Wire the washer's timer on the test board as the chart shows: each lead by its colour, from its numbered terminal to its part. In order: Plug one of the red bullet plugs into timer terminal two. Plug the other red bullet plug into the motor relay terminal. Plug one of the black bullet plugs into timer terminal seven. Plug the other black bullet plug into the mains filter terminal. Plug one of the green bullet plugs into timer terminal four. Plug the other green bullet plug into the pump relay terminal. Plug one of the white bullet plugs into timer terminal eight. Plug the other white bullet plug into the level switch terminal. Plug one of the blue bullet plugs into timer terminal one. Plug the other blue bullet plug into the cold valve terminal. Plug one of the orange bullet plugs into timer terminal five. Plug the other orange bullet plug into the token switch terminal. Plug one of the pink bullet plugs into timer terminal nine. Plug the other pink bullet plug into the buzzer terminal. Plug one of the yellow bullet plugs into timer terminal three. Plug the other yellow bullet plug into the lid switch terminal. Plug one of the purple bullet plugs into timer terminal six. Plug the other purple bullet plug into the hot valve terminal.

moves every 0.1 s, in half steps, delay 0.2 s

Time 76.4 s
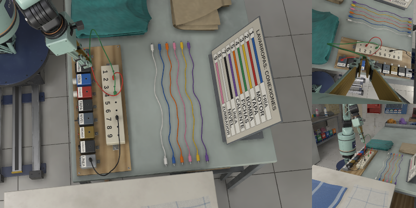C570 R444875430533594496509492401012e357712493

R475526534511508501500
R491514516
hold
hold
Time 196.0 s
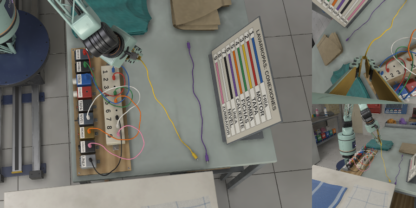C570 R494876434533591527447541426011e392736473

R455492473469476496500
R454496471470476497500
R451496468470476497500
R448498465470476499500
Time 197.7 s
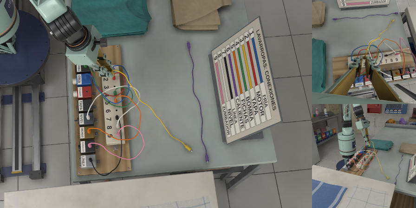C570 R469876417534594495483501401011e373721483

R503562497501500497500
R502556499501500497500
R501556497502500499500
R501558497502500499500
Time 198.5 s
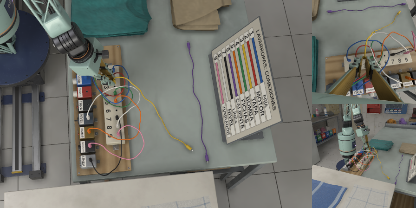C570 R469896416535594497484503401011e382730473

R500520500
R500516500
R500516500
R500518500
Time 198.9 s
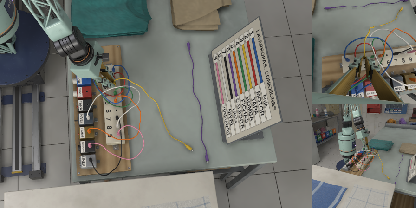C570 R469901416535594497484502401011e384732471

R500522500
R500524500
R500522500
R500516500
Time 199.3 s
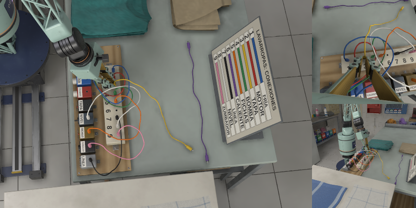C570 R469903416536593496484502401011e385733470

R500508500
R500502500
hold
hold
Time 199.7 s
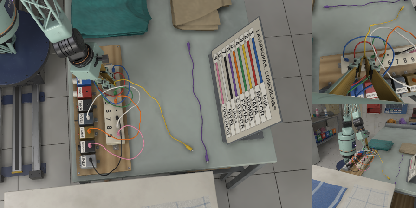C570 R469903416535593496484502401011e385733470

R500502500500500500510
R500500500501500502509
hold
hold
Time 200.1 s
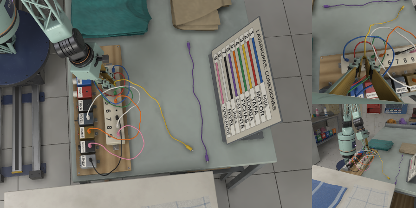C570 R469903416535594496484502401011e385733470

hold
hold
R500496500
R506468500
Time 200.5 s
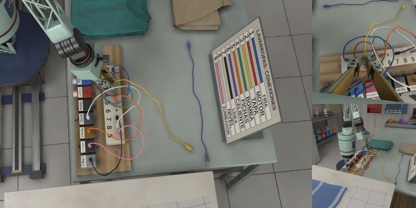C570 R469904416535594497484502401021e385733470

R512438498
R510418499492492503500
R508418497487484504500
R512430492479478507500
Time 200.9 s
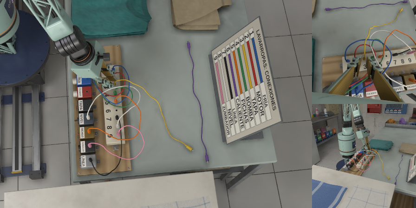C570 R471895416535594496484502401021e381729475

R520448483477474508500
R534470474476472510500
R541484465474472511500
R547496463475472513500
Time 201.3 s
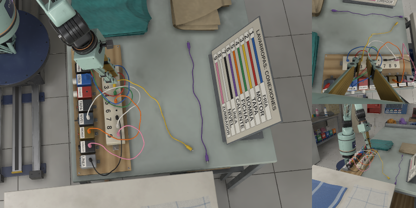C570 R474882414531594488501487401021e380725482

R545498464475474513500
R544498466473474513500
R542498467472474511500
R542498467472474511500
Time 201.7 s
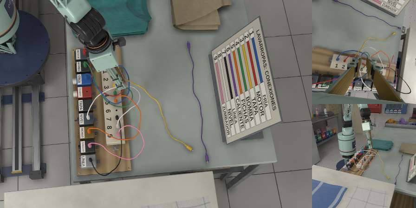C570 R483880406525594478523472407021e388729482

R540500468472474511500
R540500470472474511500
R539498472472474511500
R541500472473474513500
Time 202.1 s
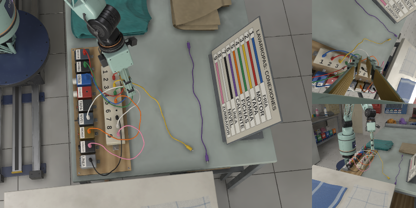C570 R491879399522591466544460420021e395733482

R539500472473476513500
R539498472470476512500
R537500473470474512500
R539500472471474514500
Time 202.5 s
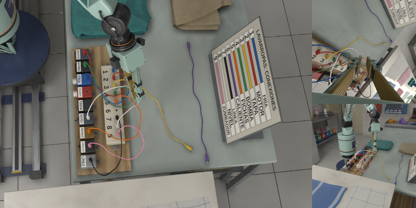C570 R498879394520587456560453435021e400736483

R539498472473474513500
R539500472473474513500
R537502473472474511500
R540502474472474511500
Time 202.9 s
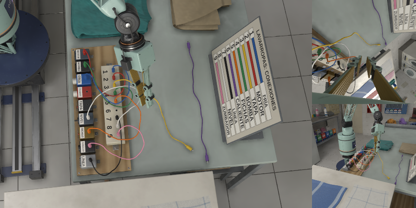C570 R508878387521579443577450460021e408742483

R539502472472474511500
R539500472472474511500
R539500472472474511500
R541504472472474511500
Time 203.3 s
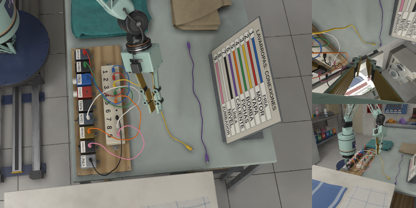C570 R516878381526570433587453485021e413747483

R540506470472472511500
R540508470474472511500
R542514467474472511500
R542518467474472511500
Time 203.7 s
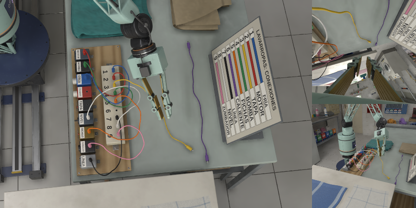C570 R523878376532561427591460507021e417751481

R542524467477470512500
R542532469477470512500
R540540470477470512500
R539548470479468511500
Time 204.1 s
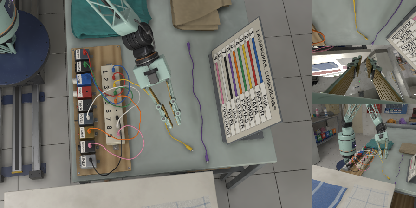C570 R533882368543551425590474534021e423760474

R534556470479468511528
R534566470481468513500
R534574474483468512500
R526568477486474509500
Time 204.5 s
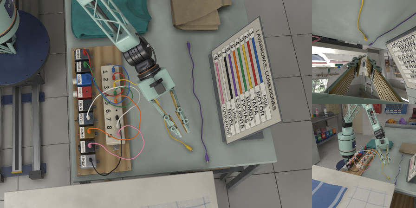C570 R541892362553544428583490555027e427771465

R521560480491480505500
R511536490
R501516496498496501500
hold
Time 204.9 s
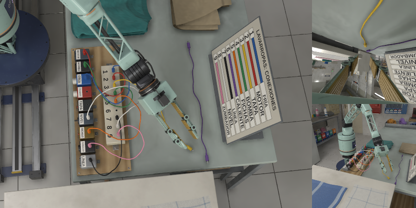C570 R547904357562542434573500568049e430782458

hold
hold
R499500498
hold
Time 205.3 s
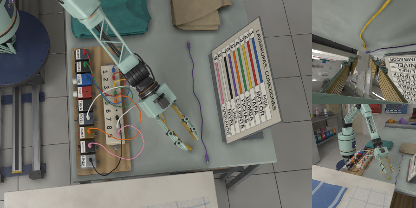C570 R547905357562542434573501569049e430782458

R501500497
hold
R499500498
hold
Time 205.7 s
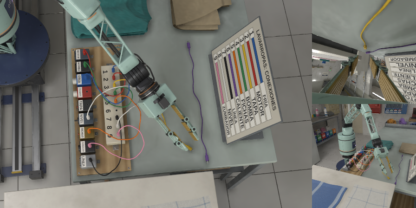C570 R547905357562542434573501569049e430782458

hold
R500520500502504499475
R500538500502508499500
R500546500
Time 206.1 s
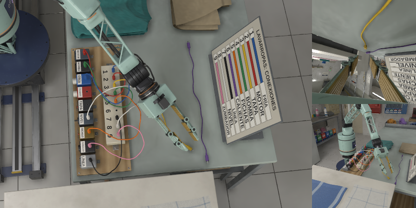C570 R547906357562542434573500568049e430783457

R500536500499504498500
R500528500
R501526502
R498514501
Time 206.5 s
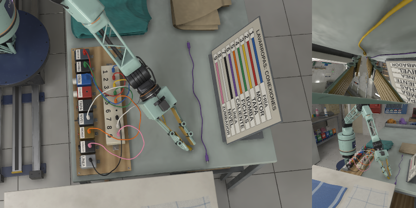C570 R547915357560542432575499566024e434789457

R500508500
hold
hold
R500500500501500502477
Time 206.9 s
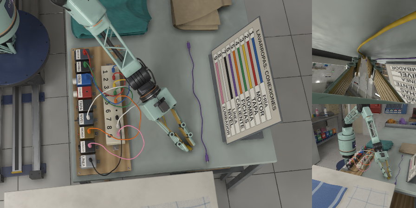C570 R547917357560542432576499566024e434790456

hold
R500500500500500500500
hold
hold
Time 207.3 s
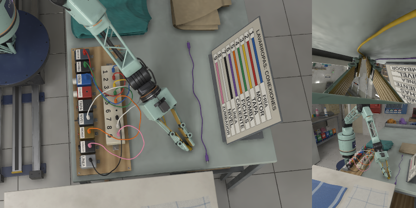C570 R547917357559543432576500565013e434790457

R500500500
R498496501
R491470505502504499500
R480440511506512498500
R460424524509522497500
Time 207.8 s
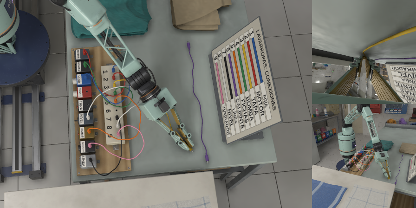C570 R547916357559542432576499565012e434788457

R445428531516532497500
R437436534518536496500
R437444532520538496500
R441454530520538496500
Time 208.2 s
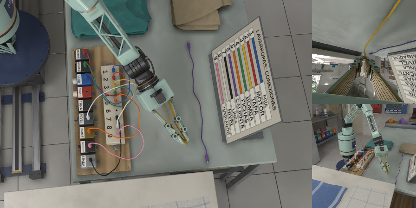C570 R538901362551545427585491553012e429772467

R442462530522538495500
R444468527523536494500
R446470527523534492500
R447474524525534492500
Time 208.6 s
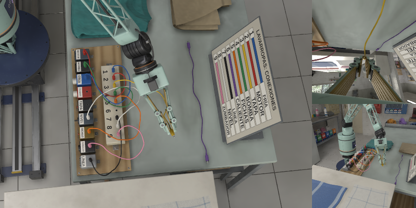C570 R526892368535554423594480528012e424761475

R448478522525532492500
R450484521527532493500
R452484520528530490500
R451488518528530490500
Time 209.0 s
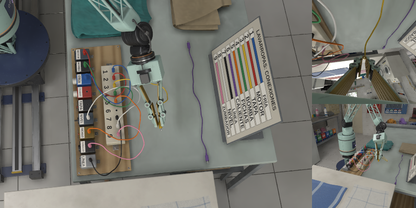C570 R515886373522564426595470503012e418753479

R451488516528528489500
R451490516530528488500
R450490515530526488500
R452492514530526488500
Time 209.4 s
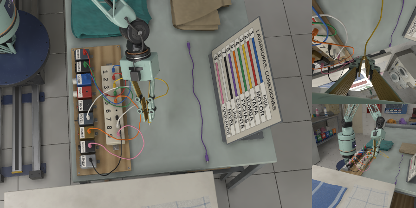C570 R505883377514575436591464478012e412747479

R452492514529526486500
R452492514531526485500
R449490513531524485500
R451494512531524485500
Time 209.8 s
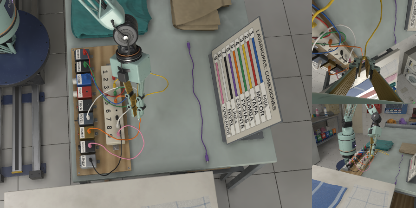C570 R496882379512584447582462458012e405743477

R449492513530526484500
R451494512530526484500
R449492511528524484500
R447494511528524482500
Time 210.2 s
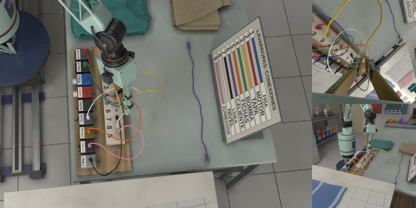C570 R484880383514592464566464434012e393736474

R445494512528524482500
R446494514528524482500
R446496514528524482500
R444496515528526482500
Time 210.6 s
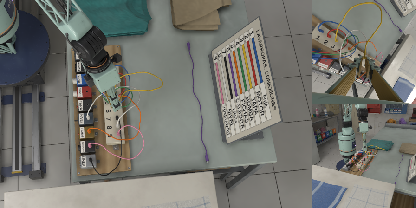C570 R473878385521595478548470418012e383731471

R440496516528526482500
R438500516527526485500
R436502517527528485500
R433504520527528485500
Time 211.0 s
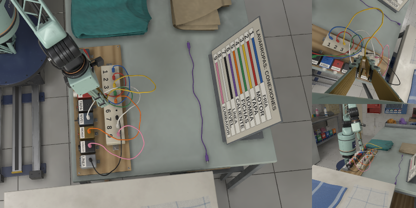C570 R463878388530595488531479407012e374728469

R433510520525526485500
R437516521520522489500
R447522518515518493500
R468516511509510497500
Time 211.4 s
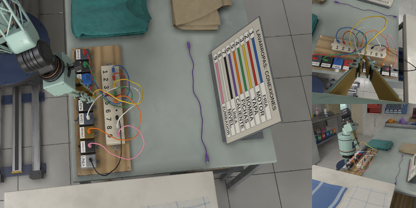C570 R447879393541591498507495400012e361724467

R489504504
hold
hold
hold
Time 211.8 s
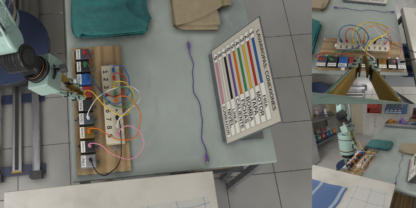C570 R442882395543590501501500400012e359724466

hold
hold
R501500502
hold
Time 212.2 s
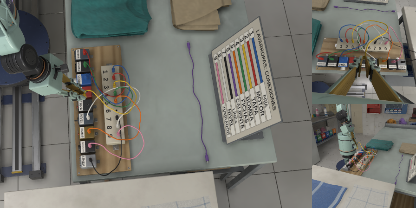C570 R442882395543590501501500400012e359724466

hold
hold
hold
hold
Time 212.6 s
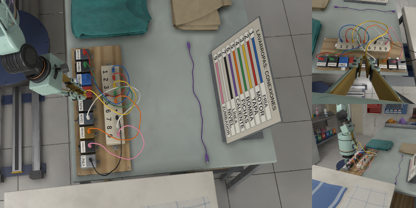C570 R442882395543590501501500400012e359724467

R500526500
R500552500503500501500
R501566497
R499560498502500499500
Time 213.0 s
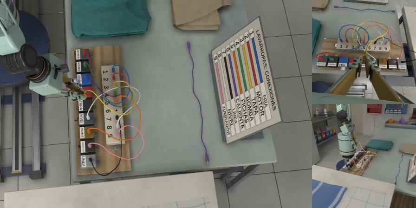C570 R442883396543590501501500400012e360724466

R498550501
R500542500
R498530501
R500524500
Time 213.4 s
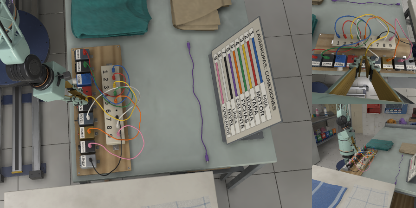C570 R442896395543590503502502400012e364730458

R500518500
R500518500
R500518500
R498518501
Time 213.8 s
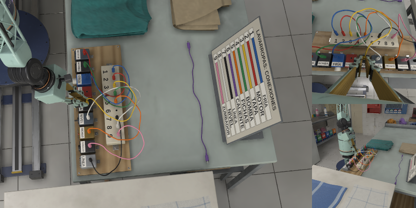C570 R442902395543590502501502400012e366733455

R498522501
R500524500
hold
hold
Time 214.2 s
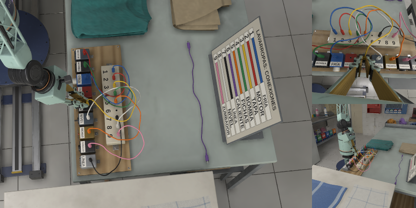C570 R442904395544590502501501400012e367734453

R499510503
R499504503
hold
R499502503
